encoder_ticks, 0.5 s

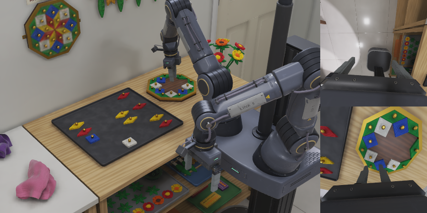R joints 92 27 -18 91 12 48 -57, -63 -627 112, -6 8 -99, -83 -55 1, 31. L joints -16 20 3 102 -22 66 29, 422 140 280, 0 0 -100, 0 -100 0, 110. Torso joints 532. Base. Camera 1109 868 1189, -49 -67 -55, -81 59 0
3093,2354,1842,3083,2188,2595,1399,31,1866,2280,2079,3211,1798,2796,2380,110,532,0,0,2048

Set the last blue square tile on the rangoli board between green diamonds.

2878,2280,1844,3204,2101,2529,1578,31,1866,2280,2079,3211,1799,2796,2379,110,532,0,0,2048
